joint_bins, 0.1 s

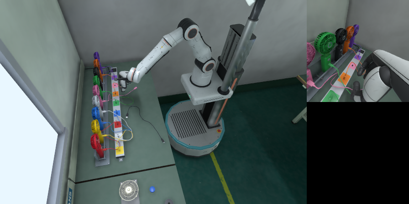R joints -10 26 102 143 -66 -24, 691 -55 132, 30 -6 -95, 2 -100 7, 8, tips 25 45 155, 25 88 157, 9 62 105, -14 57 94, -30 55 85. Torso joints 479. Base. Camera 688 956 1137, -15 -62 -77, -97 25 -1

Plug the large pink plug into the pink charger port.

131 123 137 121 135 116 15 128 128 128 128 128 128 128 128 128 128 128 128 128 128 128 128 128 128 128
